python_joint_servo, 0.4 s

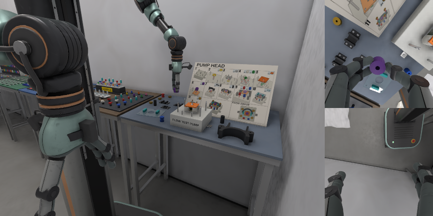R joints -44 19 125 13 -80 -79, 182 -289 138, 0 0 -100, 0 100 0, 126, tips 0 -75 146, 12 74 147, -12 74 147. L joints -55 66 115 43 -50 140, 186 436 139, 0 0 -100, 34 -94 0, 21, tips 0 19 145, 12 -18 146, -12 -19 146. Torso joints 945. Base. Camera 392 -471 374, -28 89 -35, 95 30 -2
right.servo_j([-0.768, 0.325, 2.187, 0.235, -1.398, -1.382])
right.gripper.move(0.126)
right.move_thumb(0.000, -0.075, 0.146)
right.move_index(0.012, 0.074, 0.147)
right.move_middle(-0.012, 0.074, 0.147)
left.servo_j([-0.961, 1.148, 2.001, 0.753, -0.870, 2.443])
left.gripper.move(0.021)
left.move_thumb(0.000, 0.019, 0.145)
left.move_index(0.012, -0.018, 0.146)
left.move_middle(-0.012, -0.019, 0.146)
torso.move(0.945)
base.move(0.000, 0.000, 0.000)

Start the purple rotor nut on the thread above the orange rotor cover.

right.servo_j([-0.768, 0.326, 2.187, 0.236, -1.398, -1.382])
left.servo_j([-0.733, 0.852, 2.066, 0.642, -1.211, 2.590])
left.gripper.move(0.006)
left.move_thumb(0.000, 0.009, 0.141)
left.move_index(0.012, -0.013, 0.144)
left.move_middle(-0.012, -0.009, 0.143)
